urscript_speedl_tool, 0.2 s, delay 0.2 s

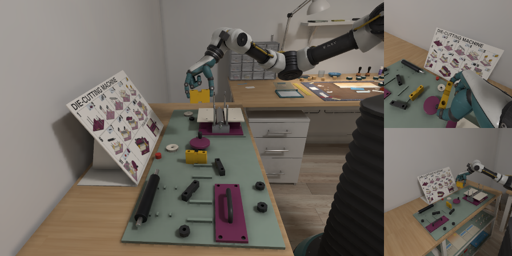R 16 248 784, 4 91 -42, -100 1 -7, 43, tips 15 7 125, 16 86 125, 7 45 63, -10 43 56, -22 42 51. Base. Camera 455, -2 44 90, 100 4 0

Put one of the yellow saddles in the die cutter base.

speedl(in_tool([-0.003, -0.001, 0.000, 0.00, 0.00, 0.00]), a=5)
rq_move(181)
set_thumb([0.000, 0.000, 0.000])
set_index([0.000, 0.000, 0.000])
set_middle([0.000, 0.000, 0.000])
set_ring([0.000, 0.000, 0.000])
set_little([0.000, 0.000, 0.000])
set_base([-0.068, 0.051, -0.22])
